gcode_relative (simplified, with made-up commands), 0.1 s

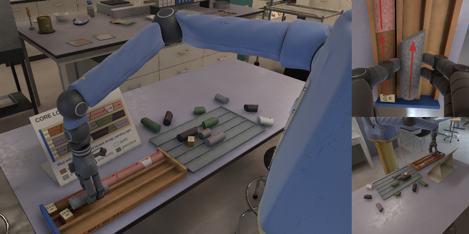R 749 119 86, 1 -1 -100, -94 35 -1, 36, tips 0 -29 176, 15 29 177, -15 29 178. Base. Camera 102 650 857, 42 -75 -51, -87 -49 0

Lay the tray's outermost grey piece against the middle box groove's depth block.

G91 G1 X1.2 Y0.9 Z-7.2 A0.0 B0.0 C0.0 S20.7
